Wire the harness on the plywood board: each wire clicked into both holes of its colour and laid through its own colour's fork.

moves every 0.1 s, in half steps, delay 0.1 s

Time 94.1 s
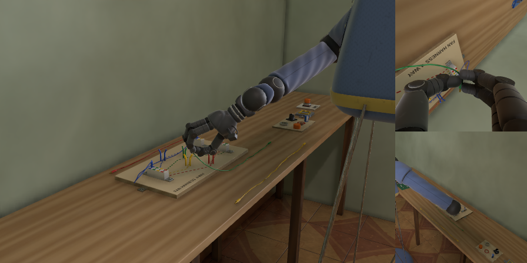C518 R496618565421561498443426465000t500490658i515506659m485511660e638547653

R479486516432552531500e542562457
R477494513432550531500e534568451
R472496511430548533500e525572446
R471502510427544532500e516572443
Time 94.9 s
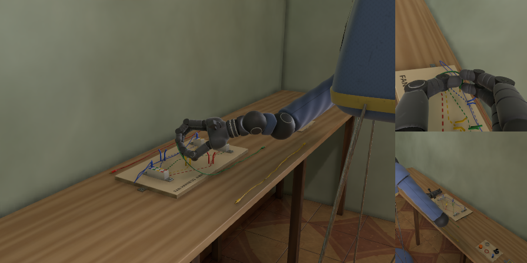C518 R484617572405529513491436577000t500490658i515505659m485511660e648574633

R456524504430530535500e485568423
R454532506449522527500
R453536507471512515500
R456542507487506506500
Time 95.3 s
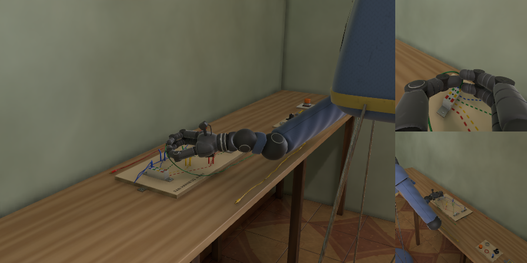C518 R475621574404516522519480596000t500490658i515505659m485511660e645587618

R463540506
R479524500
R493506498
hold
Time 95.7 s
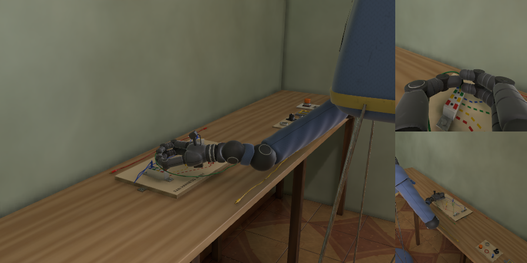C518 R468629576404514524522486597000t500490658i515505659m485511660e639591613

hold
R500498497
hold
hold
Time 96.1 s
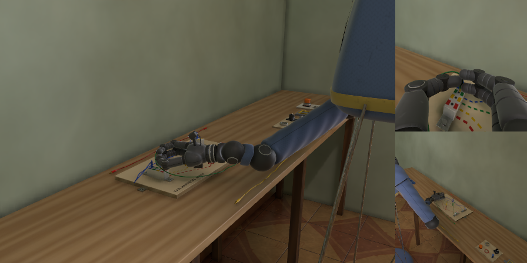C518 R468629576404514524522486597000t500490658i515505659m485511660e639591613

hold
R494504500499500501500e493496504
R490510501497500503500e489498502
R490512501
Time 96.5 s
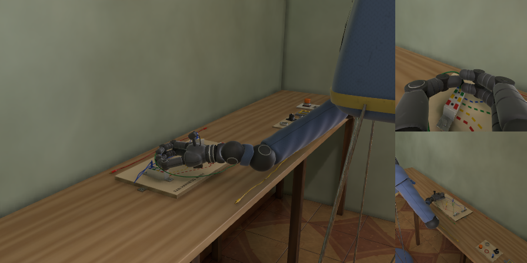C518 R467630576404514524522487597000t500490658i515505659m485511660e639591613

R493510498
R493506498
R493504498
R494504500
